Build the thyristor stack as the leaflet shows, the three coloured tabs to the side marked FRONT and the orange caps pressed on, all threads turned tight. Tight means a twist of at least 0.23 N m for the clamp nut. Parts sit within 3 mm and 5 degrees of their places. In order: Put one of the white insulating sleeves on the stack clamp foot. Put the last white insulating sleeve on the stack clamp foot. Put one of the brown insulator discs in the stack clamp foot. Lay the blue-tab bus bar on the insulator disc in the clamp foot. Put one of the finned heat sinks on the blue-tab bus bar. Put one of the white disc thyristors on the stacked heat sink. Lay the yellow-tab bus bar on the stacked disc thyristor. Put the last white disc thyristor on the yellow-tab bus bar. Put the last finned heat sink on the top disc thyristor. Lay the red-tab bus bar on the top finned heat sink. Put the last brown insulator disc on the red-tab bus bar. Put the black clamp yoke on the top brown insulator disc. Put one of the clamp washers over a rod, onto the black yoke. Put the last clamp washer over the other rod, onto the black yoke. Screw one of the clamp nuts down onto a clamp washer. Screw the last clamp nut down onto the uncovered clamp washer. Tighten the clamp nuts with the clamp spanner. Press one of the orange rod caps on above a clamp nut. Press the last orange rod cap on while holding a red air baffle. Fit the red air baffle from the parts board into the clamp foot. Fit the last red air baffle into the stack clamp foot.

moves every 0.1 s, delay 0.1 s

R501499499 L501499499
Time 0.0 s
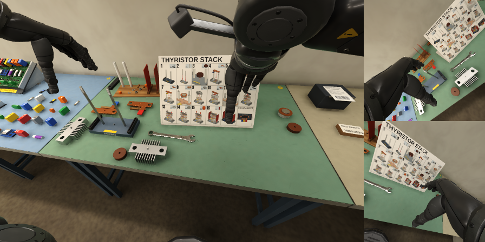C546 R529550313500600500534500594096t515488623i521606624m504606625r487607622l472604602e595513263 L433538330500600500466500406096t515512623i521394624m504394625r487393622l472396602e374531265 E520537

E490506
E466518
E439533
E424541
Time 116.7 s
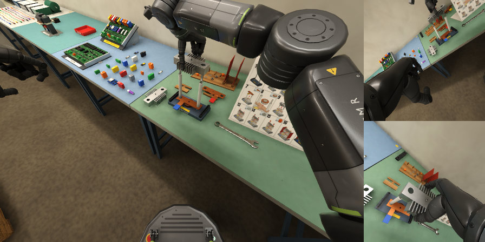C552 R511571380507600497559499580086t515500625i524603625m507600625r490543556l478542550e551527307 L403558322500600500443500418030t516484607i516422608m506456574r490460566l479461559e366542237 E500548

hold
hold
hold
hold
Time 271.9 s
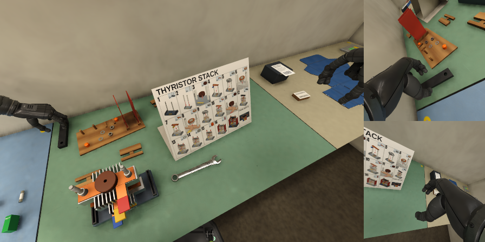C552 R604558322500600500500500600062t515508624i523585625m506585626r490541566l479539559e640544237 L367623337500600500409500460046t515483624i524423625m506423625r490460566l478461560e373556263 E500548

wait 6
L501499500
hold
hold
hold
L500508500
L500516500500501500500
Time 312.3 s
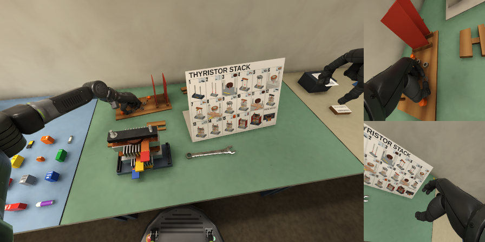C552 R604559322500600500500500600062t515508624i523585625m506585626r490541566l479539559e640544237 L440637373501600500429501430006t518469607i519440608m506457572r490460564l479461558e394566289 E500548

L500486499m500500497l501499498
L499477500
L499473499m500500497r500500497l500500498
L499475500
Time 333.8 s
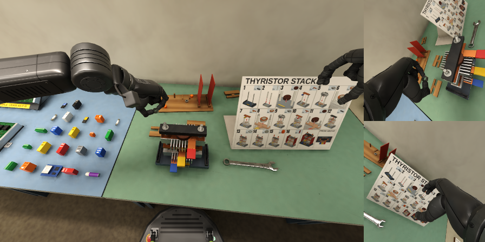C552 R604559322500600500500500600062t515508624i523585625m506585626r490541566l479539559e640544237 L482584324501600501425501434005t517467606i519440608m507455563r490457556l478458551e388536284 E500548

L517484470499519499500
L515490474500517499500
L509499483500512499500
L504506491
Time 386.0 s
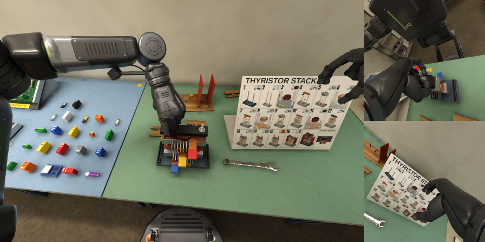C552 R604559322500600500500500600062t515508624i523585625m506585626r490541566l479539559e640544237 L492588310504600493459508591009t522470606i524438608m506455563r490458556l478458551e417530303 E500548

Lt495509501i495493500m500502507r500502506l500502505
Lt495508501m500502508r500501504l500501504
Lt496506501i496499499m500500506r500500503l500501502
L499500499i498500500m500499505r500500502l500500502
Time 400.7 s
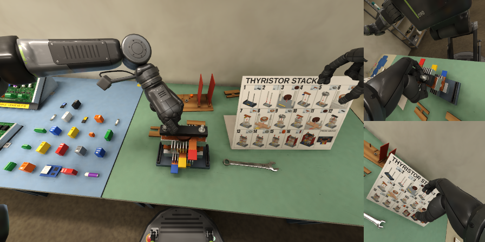C552 R603559322500600500500500600062t515508624i523585625m506585626r490541566l479539559e639544236 L491588311506600495433508574008t511471607i520439607m507457566r490460559l479460553e408530298 E500548

Lm500499498l500499498
Li500514492m500499498r500499499
Lm500499499l500499499
Lm500499499r499499499
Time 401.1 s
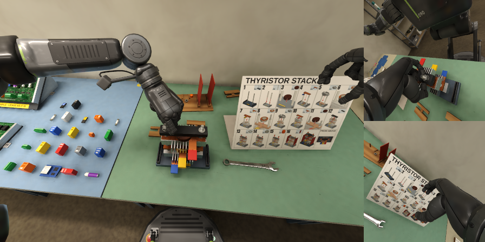C552 R603559322500600500500500600062t515508624i523585625m506585626r490541566l479539559e639544236 L491588311506600495433508574009t510470608i518439607m507456563r490459557l478459551e408530298 E500548

Lr499499499
Lr499499499
Lr500499499
hold
Lr500499500
hold
hold
hold
hold
hold
hold
hold
hold
hold
hold
hold
hold
hold
hold
Lt509482490
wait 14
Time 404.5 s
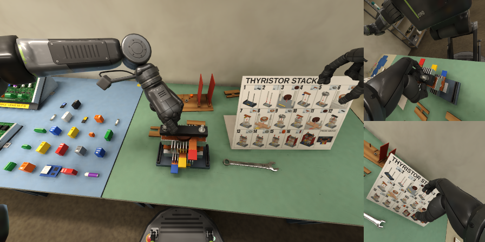C552 R604559322500600500500500600062t515508624i523585625m506585626r490541566l479539559e639544236 L491588311506600495433508574009t510470608i518439607m507455563r490457556l478458551e408530298 E500548

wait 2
L498501494499501500500
L498501494499506500500
L498501494499512500500
L498501494499516500500t508482490e515502508
L498501494500518500500
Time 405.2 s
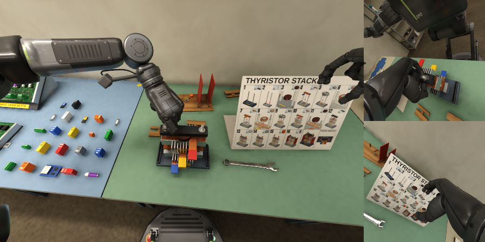C552 R604559322500600500500500600062t515508624i523585625m506585626r490541566l479539559e639544236 L491588311506600494441508580009t511471608i518439607m507455563r490457556l478458551e411531300 E500548

L498501493500518500500
L497501493499518500500
L497501493499517501500t504481489
L497501494499517501500
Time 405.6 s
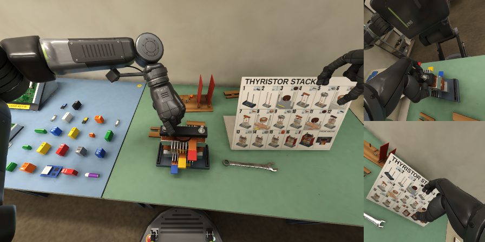C552 R603559322500600500500500600062t515508624i523585625m506585626r490541566l479539559e639545236 L492589311504600494457508590010t514471608i518439607m507455563r490457556l478458551e415532302 E500548

L497501494500518500500t502481489i503515491e516500506
L497501494499518500500t501481489e518499506
L497501494499518500500t500481489
L496501494499517500500t501485492i501511493
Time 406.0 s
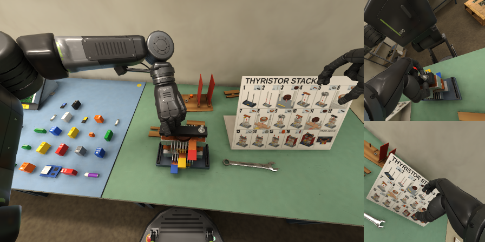C552 R603559322500600500500500600062t515508624i523585625m506585626r490541566l479539559e639544236 L492588310502600493478507597010t515471608i520439607m507455563r490457556l478458551e421531304 E500548

L496501495500512500500t500495498i499505498
Lt501500500i499500500
Lt500501500i499499500
Lt501502500i500497500
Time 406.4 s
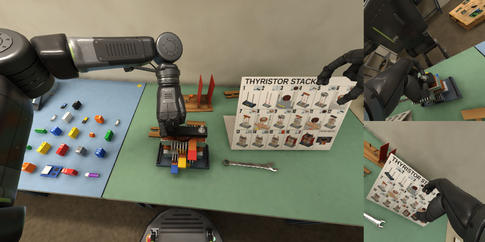C552 R603559322500600500500500600062t515508624i523585625m506585626r490541566l479539559e639544236 L491588310501600493493507599011t515472609i520438608m507455563r490457556l478458551e425532306 E500548

Lt501503500i500497500
Lt501505499i499494500m500501502r500501501l500501501
Lt502504499i498495500m500501506r500500503l500500503
Lt503503498m500502507r500501504l500501503
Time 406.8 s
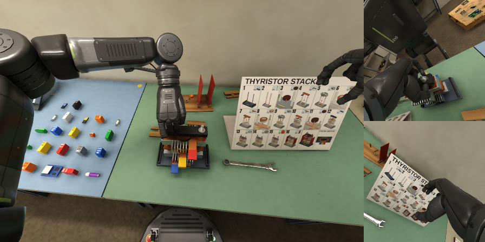C552 R603559322500600500500500600062t515508624i523585625m506585626r490541566l479539559e639544237 L491589310501600492493508599016t515476609i520435608m507455563r490457556l478458551e425532306 E500548

Lt502499498m500501507r500502507l501502506
Lt501497499m500500506r500501504l501502504
Li499500500r500499503l500500503
Lr500500502l500500502
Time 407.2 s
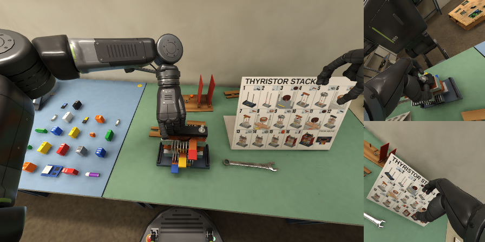C552 R604559322500600500500500600062t515508624i523585625m506585626r490541566l479539559e639544237 L491589310501600492493508599018t517477606i518431608m507457571r490459563l478460557e425533306 E500548

Lr500500502l501501502
Lm499500501l501501502
Lr500501501
Lr500501501
Lt500499499
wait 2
L499498499500494500500
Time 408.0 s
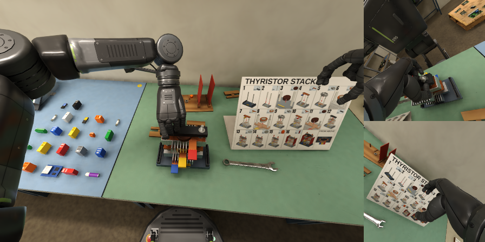C552 R604559322500600500500500600062t515508624i523585625m506585626r490541566l479539559e639544237 L491589310501600492493508599017t517475606i517431608m506457574r490460566l479461559e425533306 E500548

L499498498500489500500
L498498499500485500500
L498499498500484500500e486497495
L498499498500484499500t500498499
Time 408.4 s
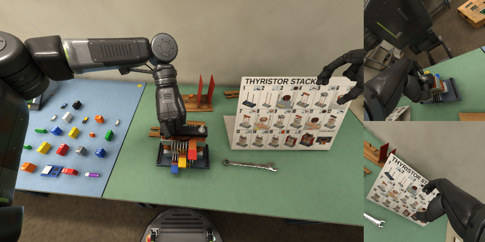C552 R604559322500600500500500600062t515508624i523585625m506585626r490541566l479539559e639544236 L491589310502600492477508597016t517475606i517431608m506457574r490460566l479461559e421533305 E500548

L498499499500484499500t500499500
L499500500500485499500t500498500i500503499m500500499
L499500500500485500500t501495499i501505498m501500497r500500498l500500498
L499500500500490500500t501493498i501507497r500500497l501500497
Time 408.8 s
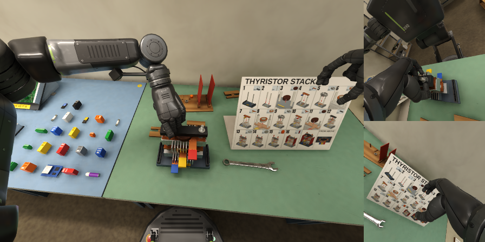C552 R604559322500600500500500600062t515508624i523585625m506585626r490541566l479539559e639545237 L491589310504600493460508591015t517474606i517432607m506457574r490460566l479461559e417532303 E500548

Lt501501501i500499501m500500501r500500501l500500501
Ll500500502
Li500500502
Li500504501
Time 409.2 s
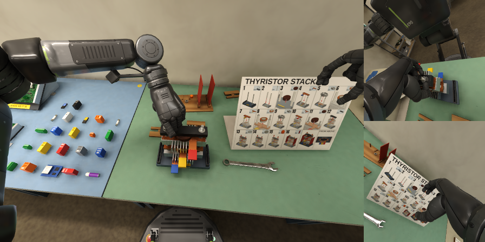C552 R604559322500600500500500600062t515508624i523585625m506585626r490541566l479539559e639545237 L491589310504600493454508589013t517472606i518433608m506457574r490460566l479461560e414533302 E500548

hold
Lt500502501i501505500
Li501505500
Li501506500
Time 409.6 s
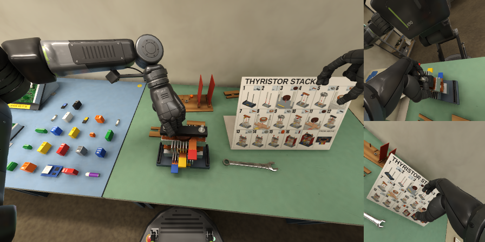C552 R604559322500600500500500600062t515508624i523585625m506585626r490541566l479539559e639545237 L491589310504600493454508589010t517473606i518439608m506457574r490460566l479461560e414533302 E500548

Li500505500
hold
Lt500496499i501504497r500500499l500500499
Lt501489496i502510493m500500497r500500497l501500497
Lt501483493i503515489
Li503517489m500500497r500500497
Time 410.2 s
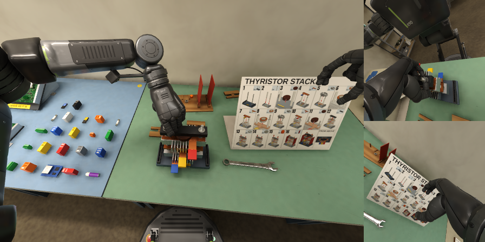C552 R604559322500600500500500600062t515508624i523585625m506585626r490541566l479539559e639545237 L491589310504600493454508589008t517471606i518441609m506457573r490460565l479461559e414533302 E500548

L499501498500501500500i504518488m500500497r500500497l501500497
L499501498500506500500m500500497
L499501498500512500500m500500497r500500497e512499505
L500501498500516500500i504518488m500500497r500500497l500500498
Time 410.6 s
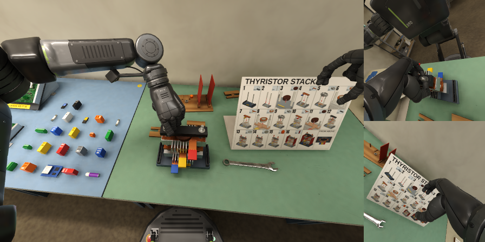C552 R604559322500600500500500600062t515508624i523585625m506585626r490541566l479539559e639545237 L491589311504600493456508590007t517470607i518440609m506457569r490460561l479461555e415532303 E500548

L500501497500517500500
L499501497500517500500m500500497r500499497l500500498
L499501497499517500500
L499501497499518500500e519500506
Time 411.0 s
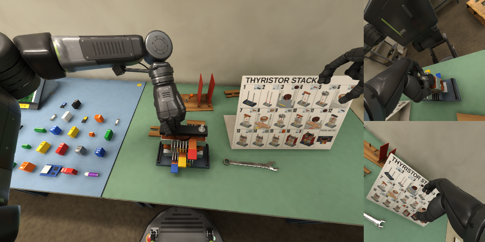C552 R604558322500600500500500600062t515508624i523585625m506585626r490541566l479539559e639544237 L491588310502600493478507597007t520470607i518440609m506456565r490460558l479461553e421532305 E500548

L499501497500518500500i504518487m500499498r499499499l500499499
L499501497500518500500
L499501497500517500500
L499501497499517500500t496487492m500499499r500499499l500499499
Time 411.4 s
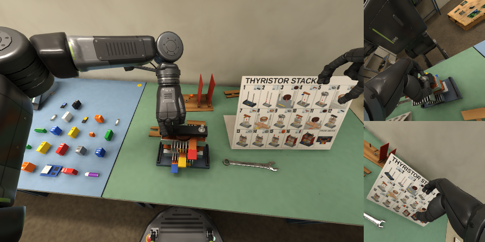C552 R603559322500600500500500600062t515508624i523585625m506585626r490541566l479539559e639544237 L491588310500600493497507600007t522469607i518441609m506456563r490459557l479460552e426532306 E500548

L499501497500518500500
L500501497500518500500e516499503
L501501497500516500500t498491495i503514492r500499500
L501501497500511500500t498497499i501505498r499500500
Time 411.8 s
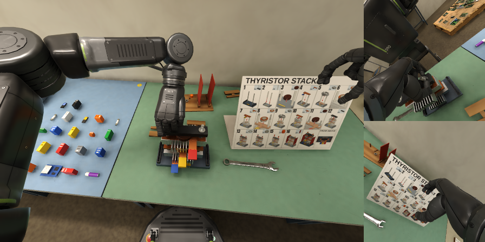C552 R604559322500600500500500600062t515508624i523585625m506585626r490541566l479539559e639544236 L491588310499600493519507598007t522469606i518441609m506455563r490458556l478459551e431532307 E500548

L501501497499506500500t499501500i500499500r500501500
Lt498502500r500501500
Lt498503501i500497500
Lt498503501i500497500
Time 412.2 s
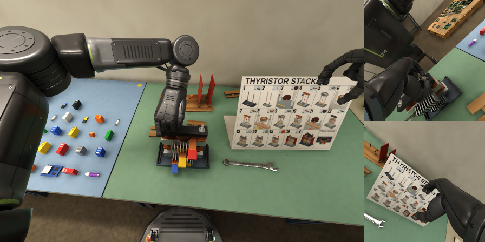C552 R604559322500600500500500600062t515508624i523585625m506585626r490541566l479539559e640544237 L491589310498600492528508596008t523470606i518440609m506455562r490459556l478459551e433532308 E500548

Lt497507502i499492500m500501502r500500502l500501501
Lt496508500i499492499m500502506r500501504l500501503
Lt495509501m500502507
Lt494507500m500501507r500501506l501501506
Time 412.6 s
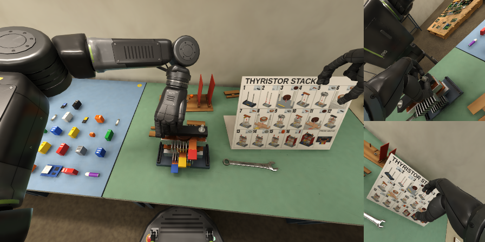C552 R604559322500600500500500600062t515508624i523585625m506585626r490541566l479539559e639544237 L491588310498600492528508596015t521475606i517433609m506456565r490459558l478460552e433532308 E500548

Lt493505501m500500506
Lt493504501r500500504
Lr500500502l500500502
Lm500500501r500500502l500500502
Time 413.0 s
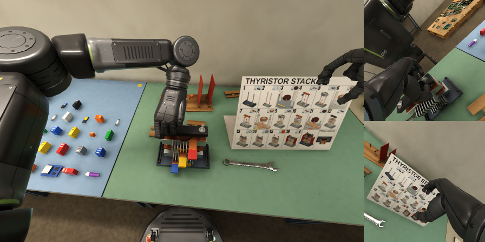C552 R604559322500600500500500600062t515508624i523585625m506585626r490541566l479539559e640544237 L491589310498600492528508596020t518478606i517430608m506457573r490460564l479461558e433532308 E500548

Lt495503500
Lm500500501
Lt502496500
Lt504494500i500501500
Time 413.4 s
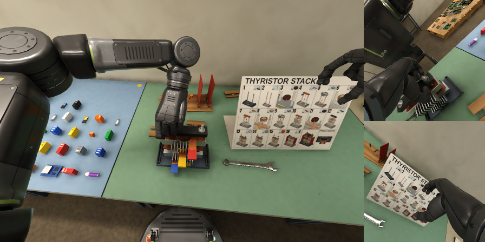C552 R604559322500600500500500600062t515508624i523585625m506585626r490541566l479539559e639544237 L491589309498600492528508596023t513481606i517430608m506457574r490460566l478461560e433533308 E500548

hold
Lt502496499
L498498499500496500500t501496499
L498498499500490500500t501496499
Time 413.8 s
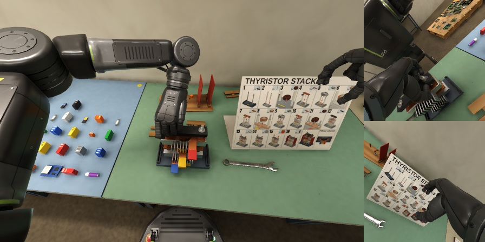C552 R603559322500600500500500600062t515508624i523585625m506585626r490541566l479539559e639544237 L491589309498600492528508596019t517478607i517431608m506457574r490460566l478461560e433533308 E500548

L497497499500484500500
L498498499500482500500t501496500e485497496
L498498499500481500500t501496499
L499499499500481499500
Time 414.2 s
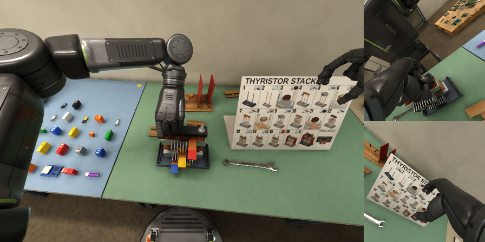C552 R603559322500600500500500600062t515508624i523585625m506585626r490541566l479539559e639544237 L491588310499600492512508599018t517476606i517431608m506457574r490460566l478461560e429533307 E500548

L499499499500481499500
L499499499501481499500t500499500
L499499500500481500500t499502501e485498495
L499499500500482500500
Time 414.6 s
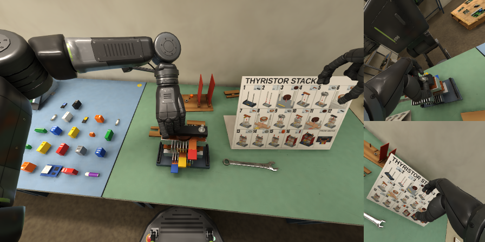C552 R604559322500600500500500600062t515508624i523585625m506585626r490541566l479539559e639544237 L491588310501600492487508599014t518473606i517431608m506457574r490460566l478461560e423533306 E500548

L499499500500482500500
L498499500500481500500
L498500500500481499500t500498499i500502499e481498492
L498500500500481499500t500496499i500504499m500500498r500500498l501500498
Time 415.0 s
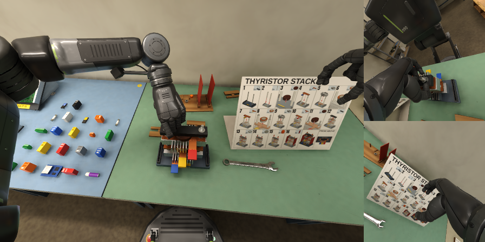C552 R604559322500600500500500600062t515508624i523585625m506585626r490541566l479539559e639545237 L491588310503600493461508592016t517475607i517431608m506457574r490460566l478461560e415532303 E500548

L499501499500485499500t501494498i501506498m500500497r500500497l501500497
L499500499500492500500t501500501i500500501m500500501r500500501l501500500
Lt500502501i500498501r500500502l500500502
Lt500503501r500500502l500500502
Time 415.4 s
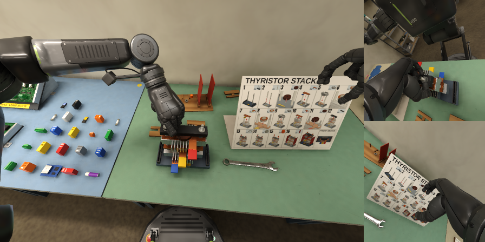C552 R604559322500600500500500600062t515508624i523585625m506585626r490541566l479539559e639544237 L491588310505600493446508584011t517472606i518435607m506457573r490460565l479461558e412531301 E500548

Lt500497500i500505500
Li500505500
Li500505500
Lt500502501i501505500
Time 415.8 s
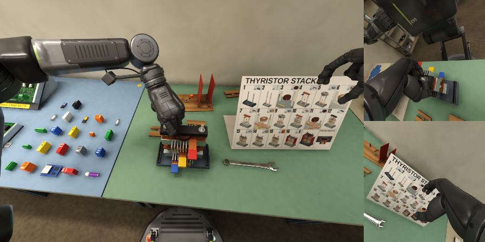C552 R604559322500600500500500600062t515508624i523585625m506585626r490541566l479539559e639544237 L491588310505600493446508584010t517471606i518436608m506457575r490460566l479461560e412531301 E500548

Li501505500
Li501505500
hold
Lt501494498i501505496m500500498r500500499l500500499
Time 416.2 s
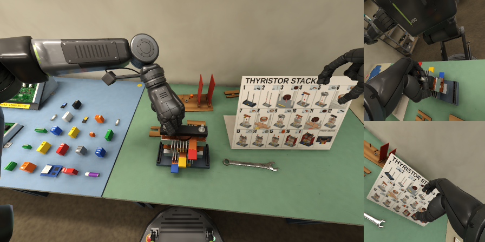C552 R604559322500600500500500600062t515508624i523585625m506585626r490541566l479539559e639544237 L491588310505600493446508584008t517472606i519442609m506457575r490460566l479461560e412531301 E500548

Lt501488495i502511493m500500497r500500497l500500497
Lt502483492i503515489
L499500499500503500500i503517489m500500497r500500497l501500497
L499501498500509500500m500500497r500500497l501499497
L499501498500514500500m500500497e513501506
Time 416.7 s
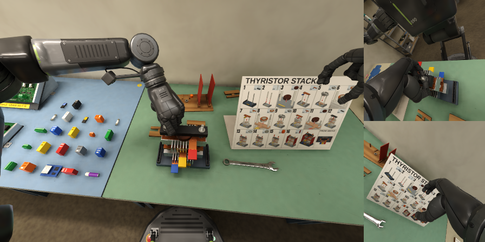C552 R604559322500600500500500600062t515508624i523585625m506585626r490541566l479539559e639544237 L491588310504600493447508584007t518469607i518440609m506456572r490460563l479461557e412531301 E500548

L499501498500517500500m500500497r500500497l500499498
L499501497500518500500
L499501497500518500500t499485492m500500497r500499497l500500498
L498501497500518500500e516501506
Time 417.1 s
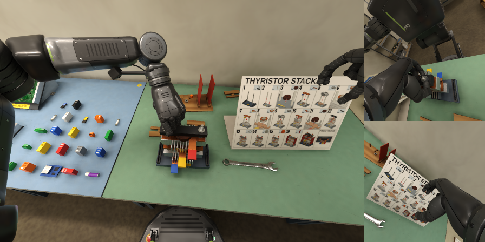C552 R604559322500600500500500600062t515508624i523585625m506585626r490541566l479539559e639544237 L491588310503600493464508593007t521469607i518440609m506456568r490460560l479460554e417532303 E500548

L498501497500518500500m500500497r500499498l500499498
L499501497499517500500
L499501498499517500500t497485491m500500497r500499499
L499501498499518500500e518500505
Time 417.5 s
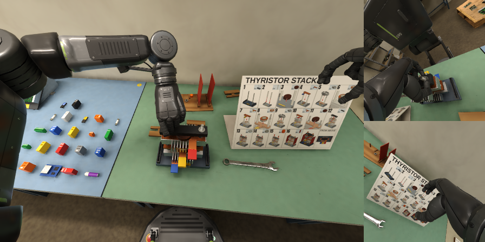C552 R604558322500600500500500600062t515508624i523585625m506585626r490541566l479539559e639544237 L491588310501600492488508599006t521469607i518441609m506456565r490459557l478459552e424532306 E500548

L500501498500518500500t497483491i504519488m500499498r499499499l500499499
L500501498500515500500t498491496i502511495m500499500
Lt499500500i500501500m500500501r500501500l500500501
L500501498t499501500i500499500l500501501
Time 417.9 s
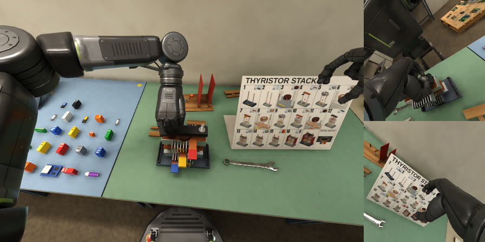C552 R604558322500600500500500600062t515508624i523585625m506585626r490541566l479539559e639544237 L491588310499600492506508600006t521469607i518441609m506455563r490458556l478458551e428532307 E500548

Lt500502500i500498499
Lt500503501i500497500
Lt500504501i500497500
Lt497507500i499491500m500501504r500500502l500500502
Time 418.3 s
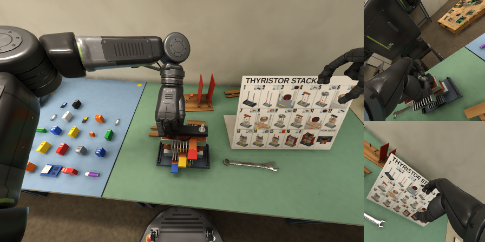C552 R604558322500600500500500600062t515508624i523585625m506585626r490541566l479539559e639544237 L491588310499600492509508599008t522470606i518439608m506456564r490459557l478459552e429532307 E500548

Lt496509500i499493499m500500506r500499505
Lt494509500m500501507r500500505l501502505
Lt494506500m500500506
Lt497501501m500500504r500500502l500500503
